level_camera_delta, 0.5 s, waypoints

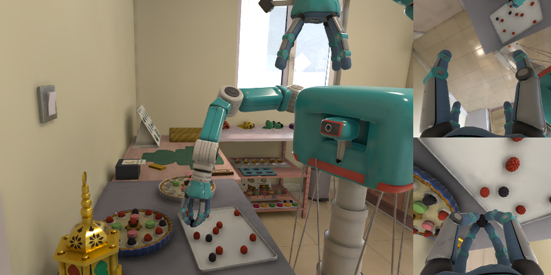R -30 435 793, -15 97 -19, 41 -12 -90, 17, tips 0 -15 123, 16 0 123, 0 15 123, -15 0 123. L 190 -24 544, 0 100 0, -48 0 88, 126, tips 0 73 123, 73 0 123, 0 -73 123, -73 0 123. Base. Camera 1272, 1 21 98, 100 -2 0

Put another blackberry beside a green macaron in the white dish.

R440494683505485496485t500503499i496500498m500495498r504500498 L500500500
